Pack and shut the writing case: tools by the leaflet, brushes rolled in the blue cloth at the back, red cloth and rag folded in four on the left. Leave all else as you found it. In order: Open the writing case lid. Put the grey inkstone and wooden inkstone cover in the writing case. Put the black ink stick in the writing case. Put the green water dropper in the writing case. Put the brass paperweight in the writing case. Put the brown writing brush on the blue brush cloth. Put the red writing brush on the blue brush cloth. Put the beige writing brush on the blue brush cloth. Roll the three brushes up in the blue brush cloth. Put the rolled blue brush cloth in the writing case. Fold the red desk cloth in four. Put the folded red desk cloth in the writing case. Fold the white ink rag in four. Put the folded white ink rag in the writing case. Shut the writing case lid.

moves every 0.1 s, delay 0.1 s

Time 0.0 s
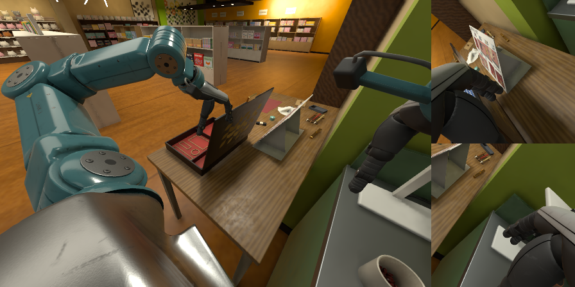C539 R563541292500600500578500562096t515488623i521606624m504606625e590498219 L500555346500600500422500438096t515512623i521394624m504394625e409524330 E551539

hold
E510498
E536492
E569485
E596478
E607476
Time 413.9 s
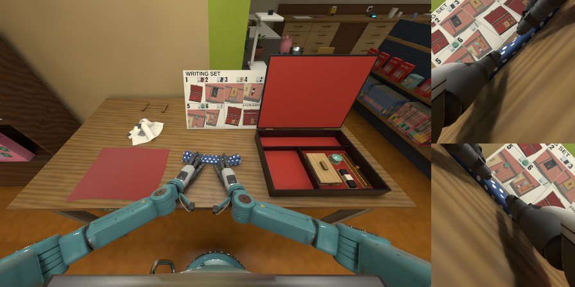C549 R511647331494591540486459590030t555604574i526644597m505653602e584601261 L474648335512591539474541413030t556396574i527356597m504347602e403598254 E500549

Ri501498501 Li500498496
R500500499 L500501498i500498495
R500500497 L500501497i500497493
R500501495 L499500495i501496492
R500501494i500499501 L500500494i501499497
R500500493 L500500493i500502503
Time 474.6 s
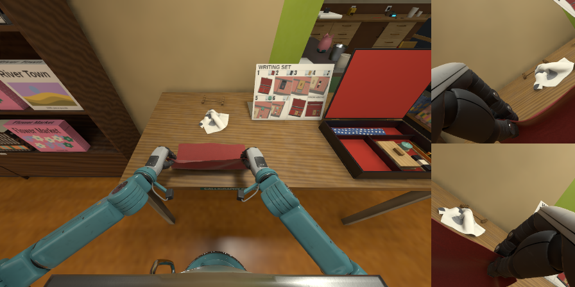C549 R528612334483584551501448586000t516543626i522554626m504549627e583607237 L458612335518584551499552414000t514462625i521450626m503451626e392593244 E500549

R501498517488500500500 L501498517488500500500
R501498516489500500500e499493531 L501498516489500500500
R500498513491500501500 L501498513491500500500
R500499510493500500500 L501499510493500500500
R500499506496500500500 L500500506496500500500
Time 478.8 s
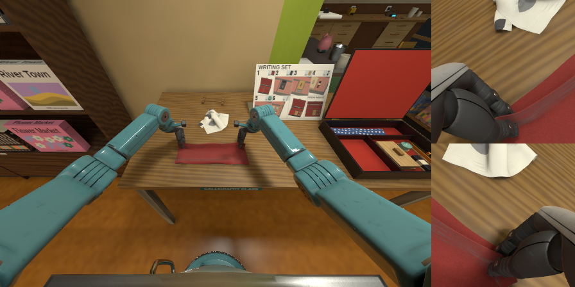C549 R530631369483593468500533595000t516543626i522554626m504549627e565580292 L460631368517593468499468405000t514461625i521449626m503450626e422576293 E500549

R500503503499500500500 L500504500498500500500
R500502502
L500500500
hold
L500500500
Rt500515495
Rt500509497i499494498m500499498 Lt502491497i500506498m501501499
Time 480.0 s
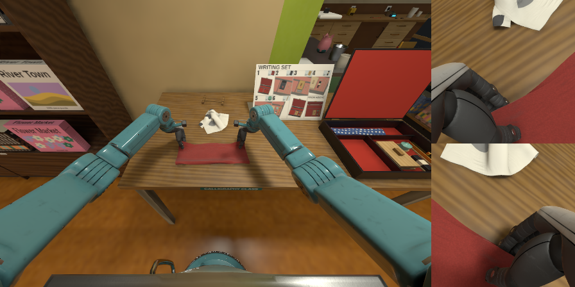C549 R530632369483593467501534594013t515533625i521562626m504561625e563578294 L460632368517592466499466406014t515468624i521440626m504438625e424575294 E500549

Rt500499500i500501500m500503500 Lt500501500
Rm500503500
hold
Rm500502501
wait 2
R500500501501500500500 L500500501502500500500
R500500502504500500500m499502501 L500500503504500500500
R500500503506500500500 L500500504506500500500m500501500
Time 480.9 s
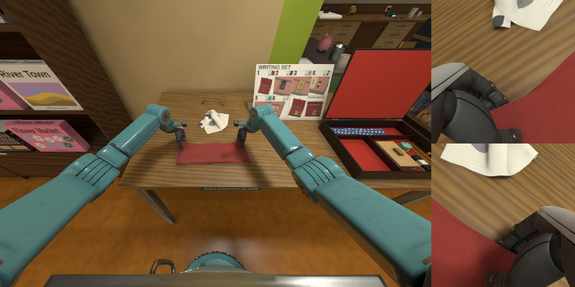C549 R530632370483593467501533594018t515530625i521564625m504563625e563578294 L460632369517593467499467406019t515470624i521436625m504436625e424576294 E500549

R500500504507500500500 L500499504507500500500
R501500504508500500500m500501501 L500499504508500500500
R500500503508500500500 L500500504509500500500
R500500503509500500500 L500500504509500500500
R500500503509500500500 L500500504509500500500
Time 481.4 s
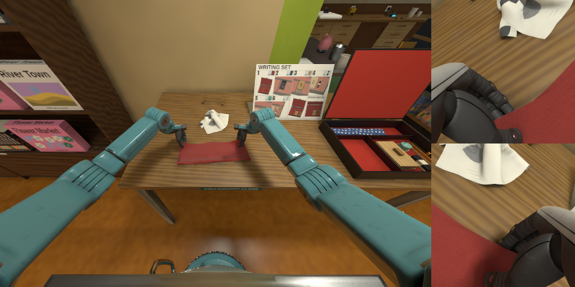C549 R531632372483596480501521598019t515530625i521564625m504564626e566583290 L460632371517596480499479402018t515470624i521436625m504437625e421579291 E500549

R500500503509500500500m500499500 L500500504509500500500
R500499503509500500500m500499499 L500500503509500500500e491505493
R500500502509500500500 L500500502509500500500
R500500501508500500500 L500500502508500499500
R500500501508500500500 L500500502508500499500
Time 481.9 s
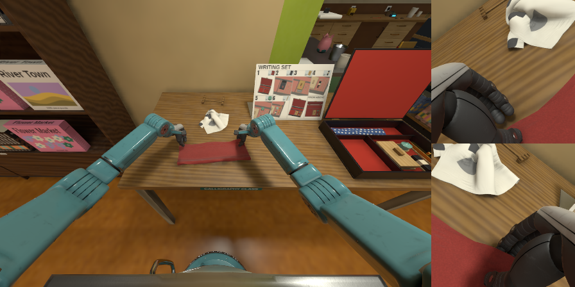C549 R531632374483598496501504600018t515530625i521564625m504564625e569588285 L459632374517599496499496400018t515470624i521436625m504437625e416582287 E500549

R500500502509500500500 L500499503509500500500
R499500504509500500500 L500500504509500500500
R499500504509500500500 L500499505509500500500
R500499506509500500500 L499499507509500500500
R500498507509500501500 L500498507509500500500
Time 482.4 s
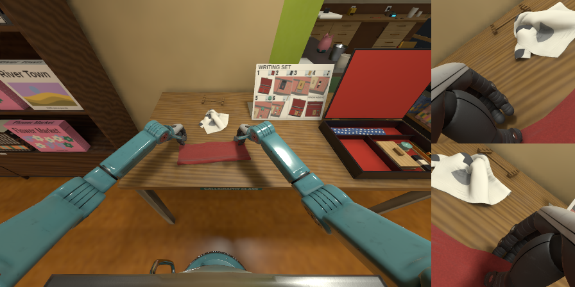C549 R530632376483598512501488599018t515530625i521564625m504564625e571592281 L460632376517598511499512401018t515470624i521436625m504437625e415585283 E500549

R500493505509500501500 L500494505508500500500
R501488501508500500500 L500489501508500500500
R502485499507500500500 L498484499508500500500
R502483499506500500500 L498483498506500500500
R501485499504500500500 L498486499504500500500
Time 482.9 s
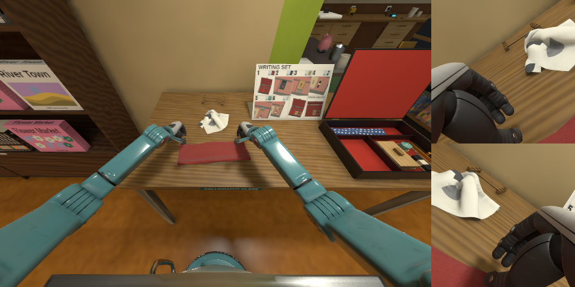C549 R531627378483595526501473596018t515530625i521564625m504564625e572594277 L459627378517595526499527404018t515470624i521436625m504437625e413588280 E500549

R501489499502500500500 L499489500
R501494500 L500494500501500500500
R500498500501500500500
hold
hold
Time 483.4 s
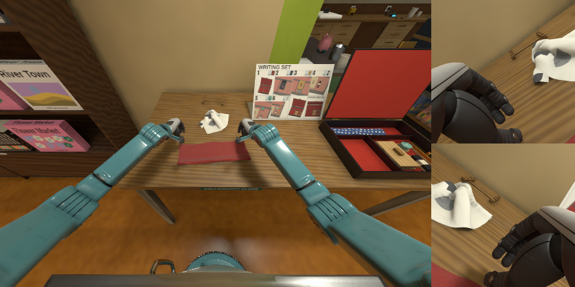C549 R531622378483594530501469595018t515530625i521564625m504564625e573595276 L459622378517594530499531405018t515470624i521436625m504437625e411588279 E500549

R495500498499501499500t500497500i500502500m500503500 L498498496
R490500496498502499500t500492500i500508500m500508500e494500502 L495495492
R484499494497503499500t500486500i500513500m500513500e494498504 L491493489500500501500
R481499493497503499500t500483500i500517500m500516500e495496506 L490493487
R479500491497504499500t500482500i500518500m500518500e493495507 L490492485500499501500
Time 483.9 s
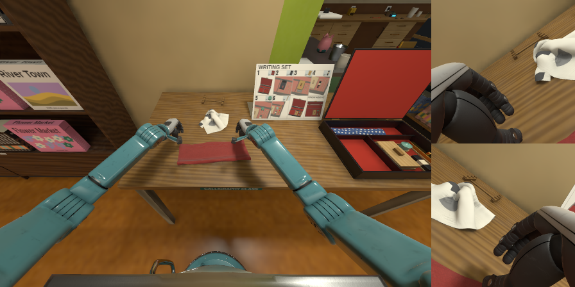C549 R527622377485595529503471596033t515523625i521571625m504571625e572595277 L457620376517594530499531405018t515470624i521436625m504437625e408588277 E500549

R478501491496505499500t500484500i500515500m500516500e491495508 L490492484500499501500
R477500491496505499500e486497507 L490491483500500502500
R477501491496504498500 L490492483
R477500491495505498500 L491492482500500501500
R477501491495506498500i500501500 L491493481500499501500e485495489
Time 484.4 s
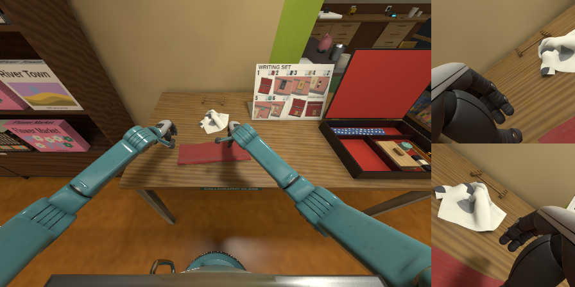C549 R516622372489597524510477597074t515502625i521591626m504592625e565593280 L451616367514594531499531405018t515470624i521436625m504437625e400587271 E500549

R477501491495506498500 L491494481500499502500
R478501491494506498500 L492494481
R479501492494506498500e479491508 L493495480500500501500
R480501493494506498500e483488511 L493495480
R484502494494507498500e484487511 L493495480501500501500
